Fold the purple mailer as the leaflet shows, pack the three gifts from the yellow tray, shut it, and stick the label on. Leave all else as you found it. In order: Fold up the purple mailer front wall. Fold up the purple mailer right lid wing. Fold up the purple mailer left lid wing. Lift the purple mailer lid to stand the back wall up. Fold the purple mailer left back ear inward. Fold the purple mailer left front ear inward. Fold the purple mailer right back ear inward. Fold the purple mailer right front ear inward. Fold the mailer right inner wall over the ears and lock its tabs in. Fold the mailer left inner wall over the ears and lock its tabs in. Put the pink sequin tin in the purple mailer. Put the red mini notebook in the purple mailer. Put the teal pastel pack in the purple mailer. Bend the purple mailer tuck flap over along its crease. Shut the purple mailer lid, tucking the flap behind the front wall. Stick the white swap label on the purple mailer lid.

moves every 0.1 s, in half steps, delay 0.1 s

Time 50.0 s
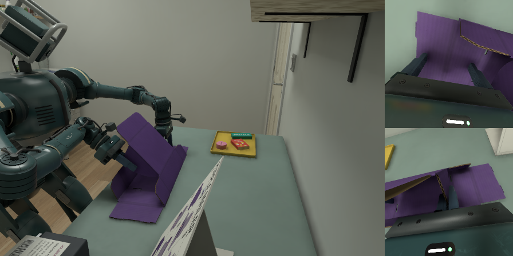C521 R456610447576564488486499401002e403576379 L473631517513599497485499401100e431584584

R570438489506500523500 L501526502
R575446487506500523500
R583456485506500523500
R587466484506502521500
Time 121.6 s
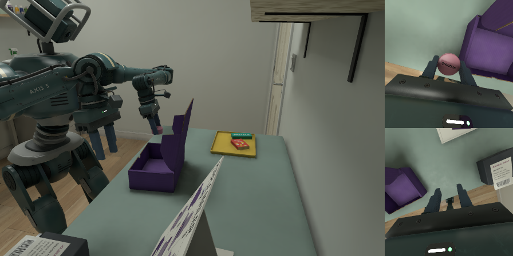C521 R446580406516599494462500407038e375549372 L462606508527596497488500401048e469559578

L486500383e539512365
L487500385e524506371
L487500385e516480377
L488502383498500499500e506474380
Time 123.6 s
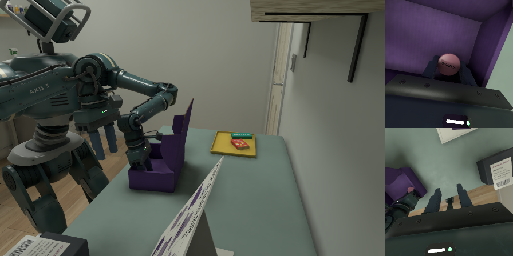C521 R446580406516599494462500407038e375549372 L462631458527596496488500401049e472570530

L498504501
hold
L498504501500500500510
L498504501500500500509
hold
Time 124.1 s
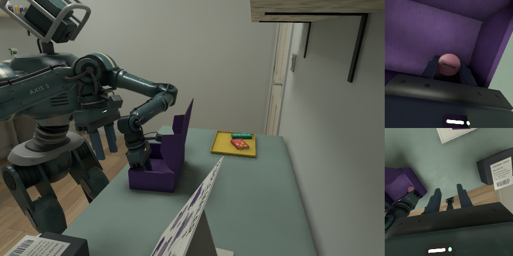C521 R446580406516599494462500407038e375549372 L461631458528596496488500401057e472570530

hold
L500496500
L496458501
L494414502
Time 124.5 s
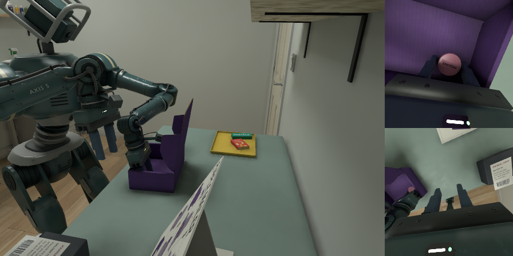C521 R446580405516599494462500407038e375549372 L461630458527596496488500401057e472568530

L489392505
L488396516e509446504
L494422547e515454537
L502454582
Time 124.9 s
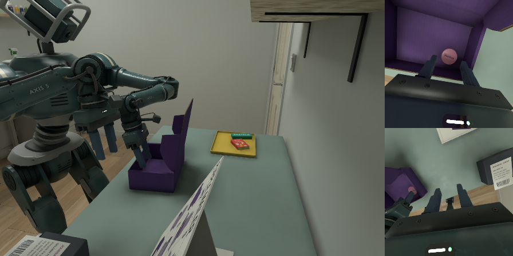C521 R446580405516599494462500407038e375549372 L459609460528596496487499401057e475558533

L509482606
L510494611
L510502611502500501500
L512502611
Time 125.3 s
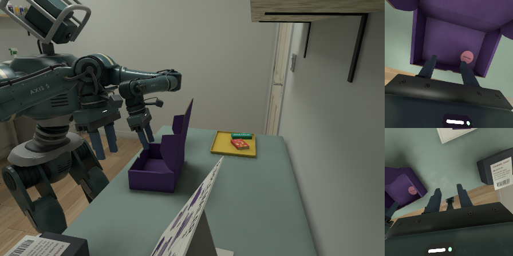C521 R446580406516599494462500407038e375549372 L460605482528596496487499401057e476557556

L512502611502498501500
L512502611500496500500e461488629
L519502611500492500500
L529502604502490499500
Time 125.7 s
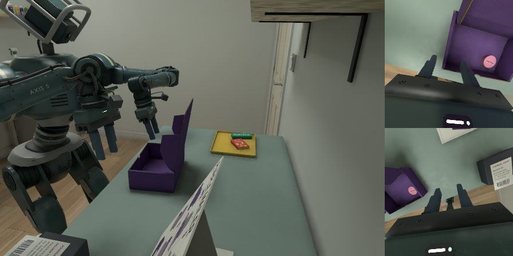C521 R446580405516599494462500407038e375548372 L463605505528596496489499401057e467555582

L555502584502488501500
L584502562501488502500
L602502538500488500500
L606502522500488500500
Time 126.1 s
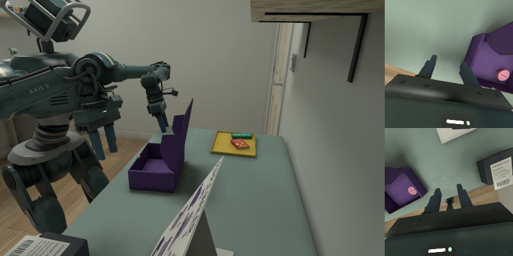C521 R446580406516599494462500407038e375548372 L476606521527596499498500400057e458554597

L608502516502488499500
L610502515502490499500
L608502516499490498500
L611502517499488498500
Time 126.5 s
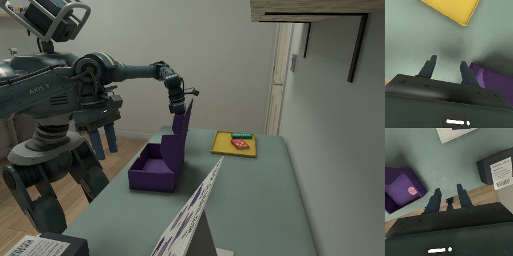C521 R446580405516599494462500407038e375548372 L499606525527596502506500400057e460555595

L608502516499488498500e522500469
L610502515500488500500e525496464
L610500513499488498500
L610502515501490498500
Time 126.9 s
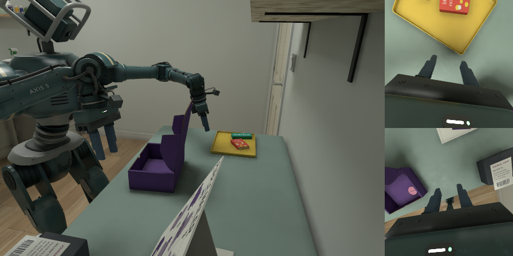C521 R446580406516599494462500407038e375548372 L522606529526596504514500401057e465555587

L610502515501490498500
L610504513500488500500
L603510511500490500500
L596520511499492498500
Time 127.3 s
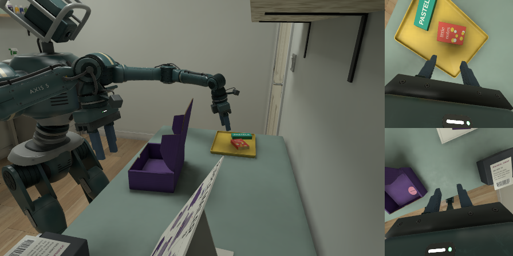C521 R446580406516598494462500407038e375548372 L545607533526596506522500403057e472556573

L575548508
L547578504
L523568500
L508530498
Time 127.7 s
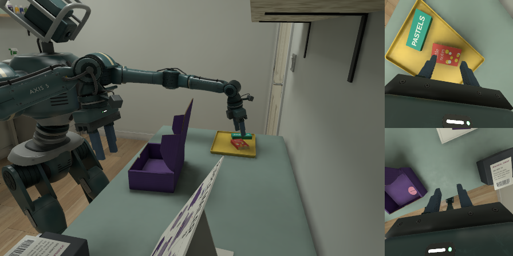C521 R446580405516599494462500407038e375548372 L558619535526596507525500403057e475561559

hold
hold
L501510498500500500533
L502520499500498500500
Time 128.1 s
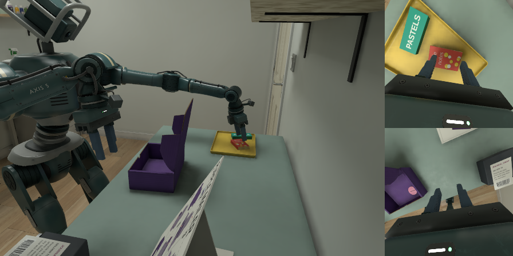C521 R446580406516599494462500407038e375548372 L559620535527596507525500403058e475561558

L501524498
L501524498
L501536498
L500546500
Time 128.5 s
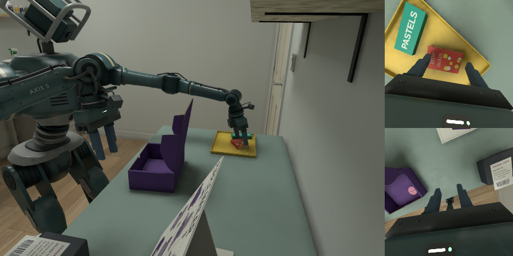C521 R446580405516599494462500407038e375548372 L559625535527596507526500403090e475564556

L500534500
hold
hold
hold
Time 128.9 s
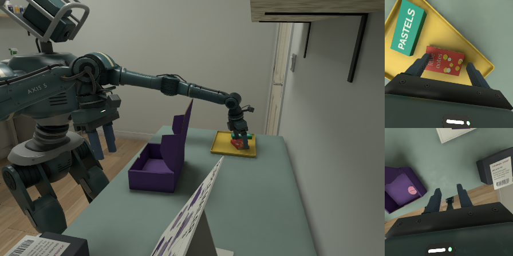C521 R445580405516598494462500407038e375548372 L559627535527596509526502403091e475564553

L500530500494500502495
hold
L499530498492500500495
hold
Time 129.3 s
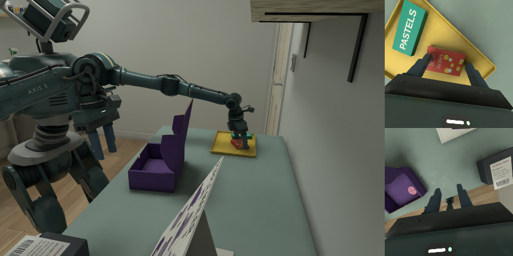C521 R445580405516598494462500407038e375548372 L559627536527596511526504404084e475564553

L501530496492502500495
hold
L502530491492500500495
hold
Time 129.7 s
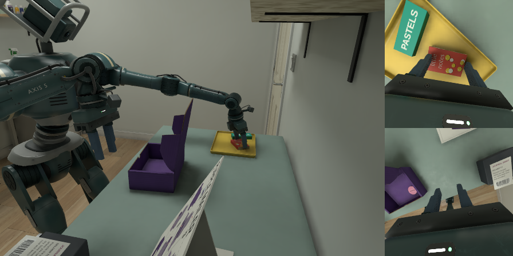C521 R445580405516598494462500407038e375548372 L559627536527596511526504404079e475564554

hold
hold
L501530489492502500495
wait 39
L501522489
L501484489e500486523
L501440489e499466535
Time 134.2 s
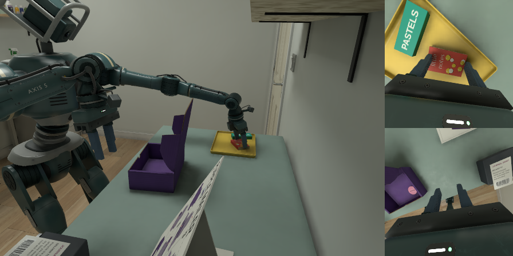C521 R445580405516598494462500407038e375549372 L559627536527596511526504404078e475564555

L498412501494508500495e500458544
L487414499496518499500e497462549
L477436498498528501500
L465458495501536502495
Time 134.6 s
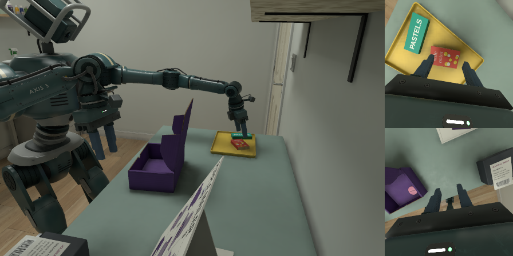C521 R446580405516599494462500407038e375549372 L558611535528596505517500402069e474556565

L453474496500538500500
L447486496500540500495
L445496495499538502500
L444502493499538502495
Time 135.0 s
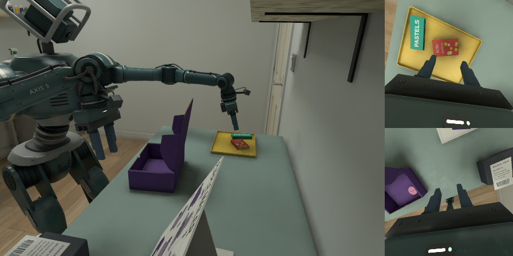C521 R446580406516599494462500407038e375549372 L548606534528596497489500401059e469555578

L443502495500538500500
L443502495500538500495
L442502493499538502500
L442502493499540502495
